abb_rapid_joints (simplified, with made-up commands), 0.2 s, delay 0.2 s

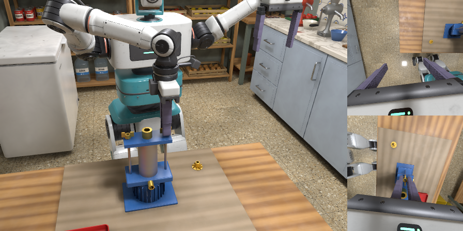R joints 125 17 -119 84 -54 79 -28, 490 -85 266, 0 0 -100, 99 -14 0, 16. L joints 156 53 -124 90 -54 112 -148, 380 347 448, 0 0 -100, 0 -100 0, 128. Torso joints 341. Base. Camera 1165 -334 732, -80 32 -50, 36 93 2
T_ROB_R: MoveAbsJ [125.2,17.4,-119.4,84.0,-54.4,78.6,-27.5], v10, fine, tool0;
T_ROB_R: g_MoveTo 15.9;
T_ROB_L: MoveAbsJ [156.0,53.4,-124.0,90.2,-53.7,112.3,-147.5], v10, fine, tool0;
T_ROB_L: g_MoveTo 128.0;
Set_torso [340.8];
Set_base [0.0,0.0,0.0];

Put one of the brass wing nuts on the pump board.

T_ROB_R: MoveAbsJ [125.0,17.7,-118.4,83.7,-54.7,79.7,-36.9], v30, fine, tool0;
T_ROB_R: g_MoveTo 0.0;
